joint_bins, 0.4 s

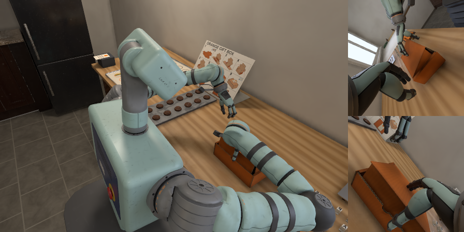R joints 72 41 -65 122 74 -109 115, 448 -35 103, 3 1 -100, 98 19 3, 81, tips 13 -10 104, 18 92 103, 4 94 105. L joints 59 52 -35 94 119 -88 -19, 524 150 149, 15 -3 -99, -6 100 -4, 23, tips 13 -22 104, 17 -56 105, 3 -58 105. Torso joints 261. Base. Camera -97 -424 757, 40 69 -61, 86 -50 0

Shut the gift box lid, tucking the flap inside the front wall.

133 127 128 120 156 126 126 255 128 128 128 128 125 129 128 127 128 63 157 167 184 156 163 116 78 128 127 128 128 129 128 129 128 128 128 128 128 128
